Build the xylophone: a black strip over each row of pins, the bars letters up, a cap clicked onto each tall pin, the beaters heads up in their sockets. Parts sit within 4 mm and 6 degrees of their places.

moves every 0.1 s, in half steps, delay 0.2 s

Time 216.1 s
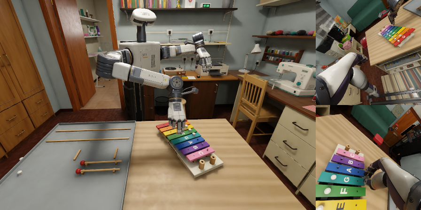C527 R530607387499600500506500400006t515536625i524558625m506558626r490543556l478542551e445535412 L577558501500600500473500596096t515512623i521394624m504394625r487393622l472396602e596532601

R589526505
R558532503
R532534502
R512526499
R503514499
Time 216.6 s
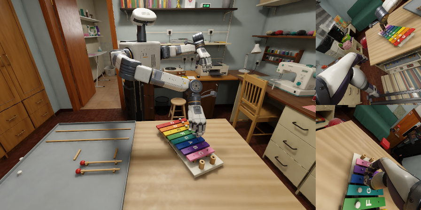C527 R552613388499600500507500400006t515536625i524558625m506558626r490543556l478542551e470541419 L578558501500600500473500596096t515512623i521394624m504394625r487393622l472396602e596532601

hold
hold
hold
R499502502
R498504504498498499500
R498508504
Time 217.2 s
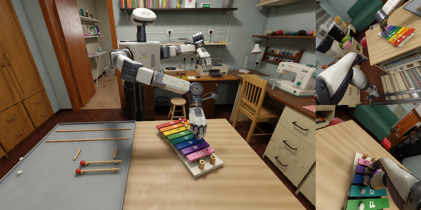C527 R553615388500600500507500400006t515536625i524558625m506558626r490543556l478542551e471542419 L577558501500600500473500596096t515512623i521394624m504394625r487393622l472396602e596532601

R499510502
R500512500
R500512500
R500512500
R500512500
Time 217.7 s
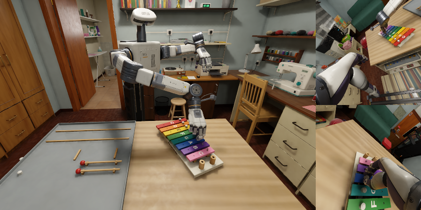C527 R552617388500600499507499400006t515536625i524558625m506558626r490543556l478542551e471543419 L577558501500600500473500596096t515512623i521394624m504394625r487393622l472396602e596532601

R500508500
hold
hold
Rt500506498i499497499m500497499
Rt500499500i500499500m500499500
Rt500498500i500502500m500502500
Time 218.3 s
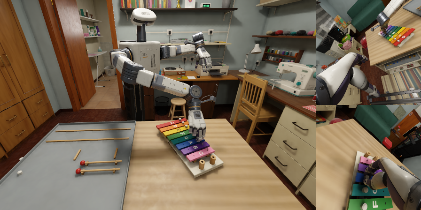C527 R552619388500600499507499400006t515536625i524557625m506558626r490543556l478542551e471544419 L577558501500600500473500596096t515512623i521394624m504394625r487393622l472396602e596532601

R500502500t500496500i500505500m500504500
Rt500495500i500506500m500506500r500499502l500499501
Rm500504500r500498506l501497503
Rt500498500i500501500r500499505l500499504
Rm500499500r500499503l500499503
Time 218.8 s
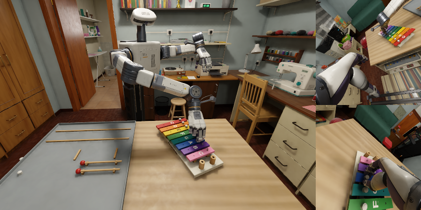C527 R552619388500600499507499400015t515532625i524562625m507562626r490542556l478542551e471545419 L577558501500600500473500596096t515512623i521394624m504394625r487393622l472396602e596532601

R500492500t500501500r500500502l500501504
R500482500r500500502l501499504
R501474498t500507500i499495500m500494500r500500505l501499504
R501476494502500501500
R500482491t500507499i500495500m500494499
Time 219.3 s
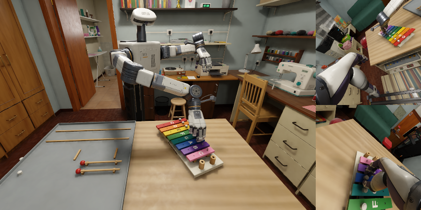C527 R552617388500600499508499400017t515531625i524563625m507563626r490541563l479540558e471543419 L577558501500600500473500596096t515512623i521394624m504394625r487393622l472396602e596532601

Rt500506499i500494500m500493499
Rt500505500i500495500
R500506500i500494500m500495500
R500510500t500501500i500498500m500499500
R501516503t500506498i499496499m499496499r500500499e505502503
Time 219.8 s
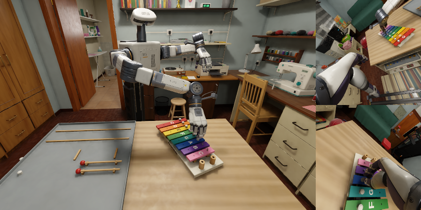C527 R552614387500600500508500400000t515540624i524555626m507553625r490541566l479539559e470542419 L577558501500600500473500596096t515512623i521394624m504394625r487393622l472396602e596532601

R500520500t501512495i498493497m499494497r500500497l500500498
R500528500t502515494i498492497m499492496l501500497
R500538500t501510497i499495499m500495498r500500497
R499546497502500501500t501506498i500497499m500497499r500500497l500500497
R499548497l500501498
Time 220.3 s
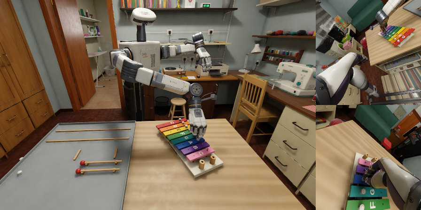C527 R553616388500600500507500400000t515542624i523550625m506550624r490540564l479539558e471543419 L577558502500600500473500596096t515512623i521394624m504394625r487393622l472396602e596532601

Rr500501498
R501548498
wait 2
R501532498i499498499r499500501l500500501
R499512497
R495484496r500500502l500500502
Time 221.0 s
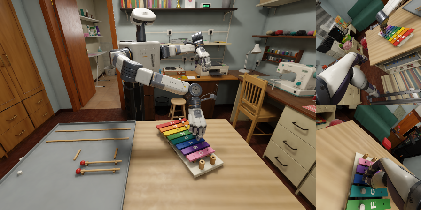C527 R552616388501600499507499400000t515542624i524550625m506550624r490541560l479540555e471544419 L576558503501600499473501596096t515512623i521394624m504394625r487393622l472396602e596532601

R483456494502504501500e477466489
R448440488500508500500t500501499i500501500m500502500r500500502e451458477
R414444485498512499500t500492500i500509500m500510500r500500502l500500502e423458472
R390464480500514500500t500486500i501513500m500515500r500499503
R385480476500516500500t500487501i500513500r500500502
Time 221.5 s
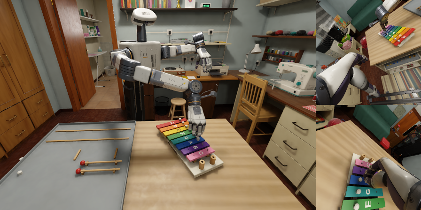C527 R546608386500600500504500400000t515542624i524552625m506551625r490541563l479540557e462537415 L578558501500600500473500596096t515512623i521394624m504394625r487393622l472396602e596532601

R384492473502516501500r500500502l500499501
R383496475502516501500r500500501e400490487
R382498477500516500500e403488494
R381498476500518500500
R381502476500518500500
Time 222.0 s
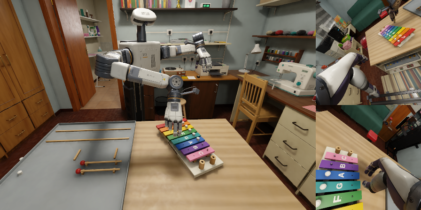C527 R518604380500600500491501400022t515528624i524566625m506565625r490541566l478539559e437534411 L577558501500600500473500596096t515512623i521394624m504394625r487393622l472396602e596532601

R381500474502516501500
R383502475501516503500
R381500474499516502500
R382500477500516500500e407500527
R381500476500516500500
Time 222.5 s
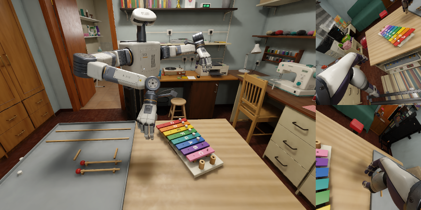C527 R489604375500600500477500403022t515528624i524566625m506565625r490540566l478539559e413535414 L577558501500600500473500596096t515512623i521394624m504394625r487393622l472396602e596532601

R383500475500516500500
R383502475499516502500
R383500475502518501500
R381500476502518501500
R381500476500516500500
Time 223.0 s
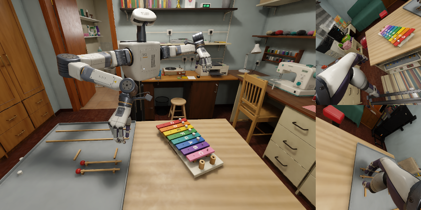C527 R463604369501600500465500406022t515528624i524566625m506565625r490540566l478539559e395536421 L577558501500600500473500596096t515512623i521394624m504394625r487393622l472396602e596532601

R381502476499516502500
R381502474500516500500
R383500475500516500500
R383500475500516500500
R381500476499518502500
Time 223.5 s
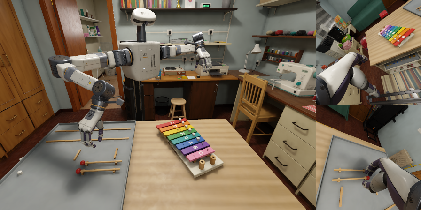C527 R431604363501600501451501413022t515528624i524566625m506565625r490540566l478539559e376540435 L577558501500600500473500596096t515512623i521394624m504394625r487393622l472396602e596532601

R382500477499518502500
R382500477500516500500e470512539
R383500475500516500500e472512535
R383500475500516500500e480512528
R382504477499516502500e486510520
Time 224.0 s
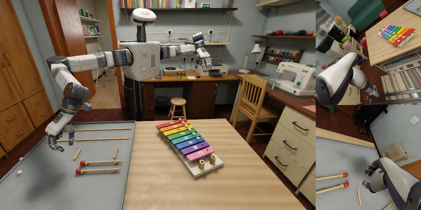C527 R402604357501600501439501421022t515528624i524566625m506565625r490540566l478539559e367542444 L577558501500600500473500596096t515512623i521394624m504394625r487393622l472396602e596532601

R383508475499516502500
R383518475499516502500
R387528477500516500500
R399544480498516499500
R413560483497514501500
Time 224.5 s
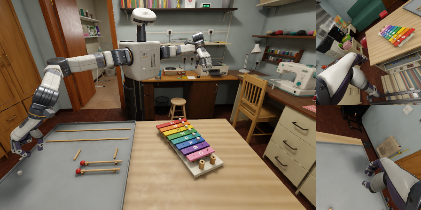C527 R373606351500600501429501429022t515528624i524566625m506565625r490540566l478539559e365543447 L577558501500600500473500596096t515512623i521394624m504394625r487393622l472396602e596532601

R440568487
R464568492499504502500
R487556496
R496540498
R500522500
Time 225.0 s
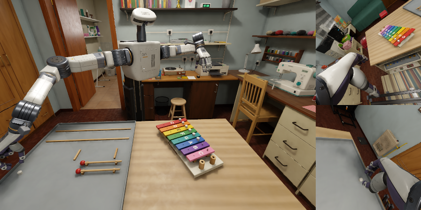C527 R357621348500600500424500435022t515528624i524566625m506565625r490540566l478539559e370542441 L577558501500600500473500596096t515512623i521394624m504394625r487393622l472396602e596532601

hold
hold
hold
R502510501
R502520501
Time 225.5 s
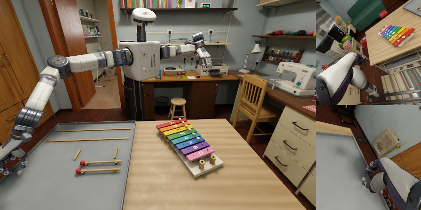C527 R357625348500600500424500436022t515528624i524566625m506565625r490540566l478539559e371542440 L577558501500600500473500596096t515512623i521394624m504394625r487393622l472396602e596532601

R500524500
R500522500t500506500i500496500m500496500
R500516500
R500510500i500496500m500496500
Rt500504500i500496500m500496500
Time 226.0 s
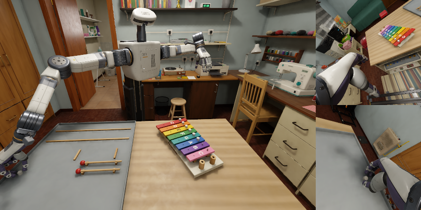C527 R357630348500600500423500436016t515532624i524563625m506563625r490540566l478539559e373542438 L577558501500600500473500596096t515512623i521394624m504394625r487393622l472396602e596532601

R500502500t500504500i500496500m500496500
Rt500504500i500496500m500496500
Rt500499500i500495500m500501500
Rt500504498i499499499m500499499
R500492500t501509497i499498499m500497498r500500497l501500498
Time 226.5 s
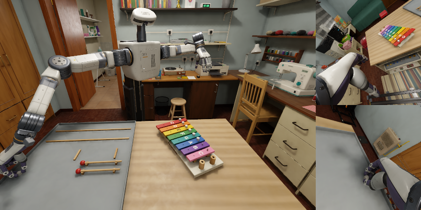C527 R357630348500600500424500436009t515535625i524559626m506559626r490540566l478539559e373541437 L577558501500600500473500596096t515512623i521394624m504394625r487393622l472396602e596532601

R500474500t501512496i499498498m500495498
R504452502t501508498i499497499m500496499r500500497l501501497
R510430503i499496499r500500497
R531420506500496500500r500500497l501500498
R560420509500490500500t501508497i499495498m500496498r500500497l500500498
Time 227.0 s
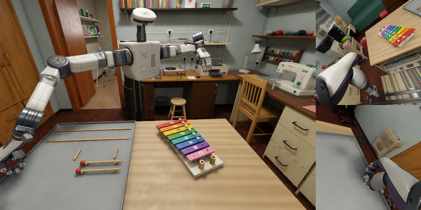C527 R357624348500600500424500436007t515537624i524560625m506559625r490540563l479540557e371542440 L577558501500600500473500596096t515512623i521394624m504394625r487393622l472396602e596532601

R589432514500486500500t501509497m500495498r500500497l500500498
R608450516500482500500t501510497i499494498l500500498
R618470518502482501500r500501497l500501498
R621484520503480499500l500501498
R624492519501480498500
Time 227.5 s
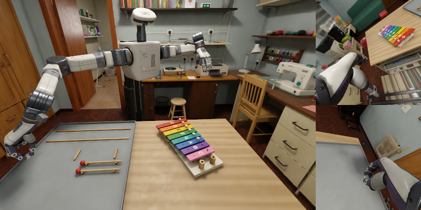C527 R376608351500600499430500428007t516537624i524559625m506558625r490540559l479540553e366542446 L577558501500600500473500596096t515512623i521394624m504394625r487393622l472396602e596532601

R622498518501480498500r499501499l500501499
R624500519500480500500
R624502519500480500500
R626502520500480500500r500501499
R624500519501480498500
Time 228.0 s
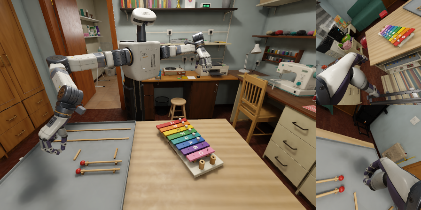C527 R409606356500600500445500417007t515537624i524559625m506558625r490542557l478542551e370540440 L577558501500600500473500596096t515512623i521394624m504394625r487393622l472396602e596532601

R624500519501480498500
R621500520500480500500
R623500521502480501500
R624500519502480501500
R624500519501480498500
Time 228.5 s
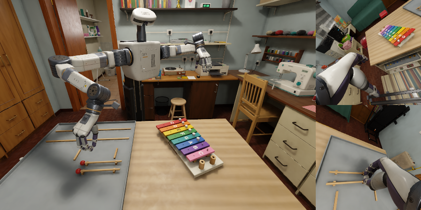C527 R439606361500600500460500408007t515537624i524559625m506558625r490543556l478542551e381539430 L577558501500600500473500596096t515512623i521394624m504394625r487393622l472396602e596532601

R622500518501482498500
R624500519501480498500e579492456 Le500502500
R624500519500480500500
R624498519498480499500
R625500522500480500500
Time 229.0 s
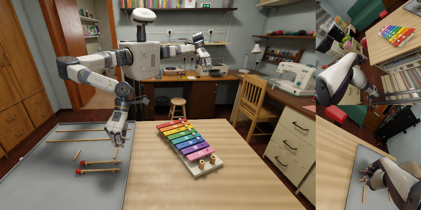C527 R469606366500600500475500403007t515537624i524559625m506558625r490543556l478542551e399538419 L577558501500600500473500596096t515512623i521394624m504394625r487393622l472396602e596532601

R623500521500480500500
R621500520500482500500e594498474
R622500518500482500500e596496484
R624500519500480500500e599494488
R624500519500480500500
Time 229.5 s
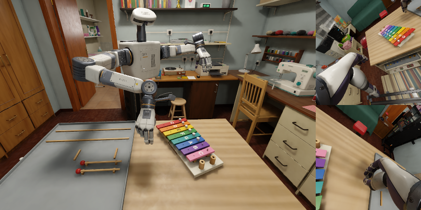C527 R500606371500600500491500400007t515537624i524559625m506558625r490543556l478542551e422538412 L577558501500600500473500596096t515512623i521394624m504394625r487393622l472396602e596532601

R624498519498480499500
R623500521498480499500
R623502521500480500500
R621506520500480500500e605508517
R618512518501482498500e604510523
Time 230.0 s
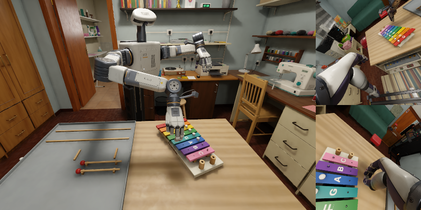C527 R527606375499600500507500400007t515537624i524559625m506558625r490543556l478542551e442539411 L577558501500600500473500596096t515512623i521394624m504394625r487393622l472396602e596532601

R605518517499484497500
R588526515499486497500
R562530510498490499500
R531534504
R511526501500498500500
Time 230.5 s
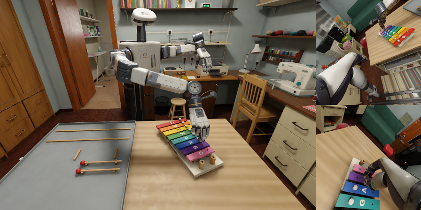C527 R554611379500600501522501402007t515537624i524559625m506558625r490543556l478542551e468544418 L577558501500600500473500596096t515512623i521394624m504394625r487393622l472396602e596532601

R502516501i499495498m499495497
hold
hold
hold
R498500499498500499500
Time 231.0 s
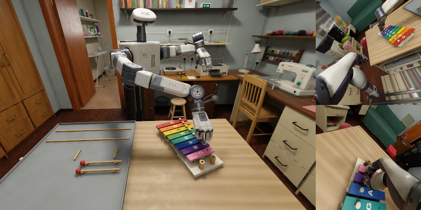C527 R556615379500600501522501403007t515537624i524559625m506558624r490543556l478542551e470546419 L577558501500600500473500596096t515512623i521394624m504394625r487393622l472396602e596532601

R498502499
R498504499
R500508500
R500510500
R500510500
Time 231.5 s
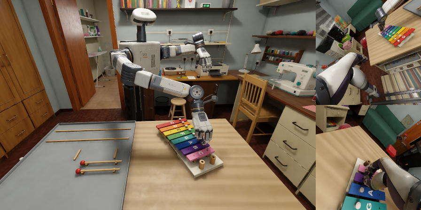C527 R556616379500600500522500403007t515537624i524559625m506558624r490543556l478542551e470546419 L577558501500600500473500596096t515512623i521394624m504394625r487393622l472396602e596532601

R500510500
R500510500
R500510500
R500510500
R500508500
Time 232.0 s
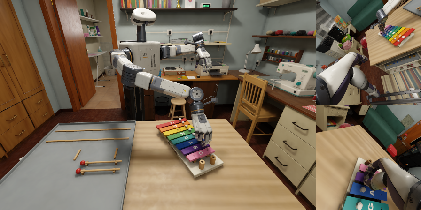C527 R556618379500600500522500403006t515537624i524559625m506558624r490543556l478542551e470548419 L577558501500600500473500596096t515512623i521394624m504394625r487393622l472396602e596532601

Rt500510497m500496499
hold
hold
Rt500505499i500498500m500498499
Rt501500500i500500501m500500499
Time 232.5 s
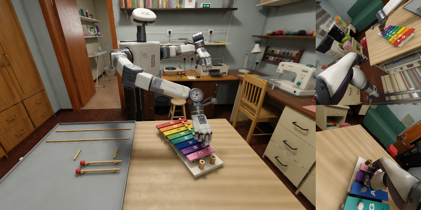C527 R556619379500600500522500403006t515537624i524559625m506558625r490543556l478542551e471548419 L577558501500600500473500596096t515512623i521394624m504394625r487393622l472396602e596532601

Rt500498500i500502500m500502500
Rt500497500i500503500m500503500
Ri500502499
Rm500501500
Rt500498500m500501500r500500503l500499501
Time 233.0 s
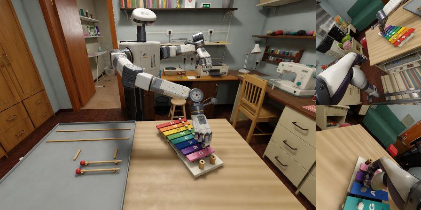C527 R556619379500600500522500403012t515534624i524561625m506561624r490543556l478542551e471548419 L577558501500600500473500596096t515512623i521394624m504394625r487393622l472396602e596532601

Rt500498500r500499504l501498506
R500494500t500498500i500501501m501501501r500498507l500499504
R500482500r500499504l500499503
R501474498t500505500i500497501m501496501r500499505l500499504
R501474494i500495500m500495500l501499504e496482498
R501484494t500505500i500494500m500494500e500486500
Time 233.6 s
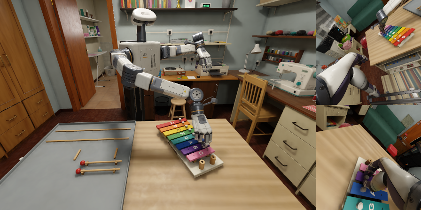C527 R556617379500600500522500403016t515531624i524563626m506562625r490541563l478540556e470547419 L577558501500600500473500596096t515512623i521394624m504394625r487393622l472396602e596532601

R503492495t500505500i500493500m500494500r500500501
Rt500504500i500494500m500494500
R500504500t500504500i500494500m500495500
R500510500t500505500
R498516499t500505498i499496498m500497498
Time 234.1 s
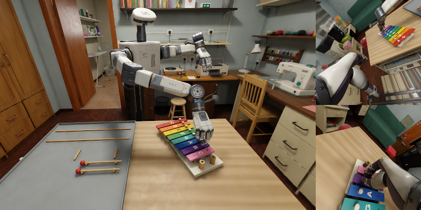C527 R556614378500600500523500403000t515539624i524554626m507554626r490540566l479539560e471545419 L577558501500600500473500596096t515512623i521394624m504394625r487393622l472396602e596532601

R500522500t501509497i498495498m499495498r500500498l500500498
R500528500t501514494i498493497m499493496r500500497
R500536500t502517494i498491497m499491496l501500497
R500546500t501511496i499495498m500494497r500500497l501501497
R498548499t501508498i499497499m500495499r500500497
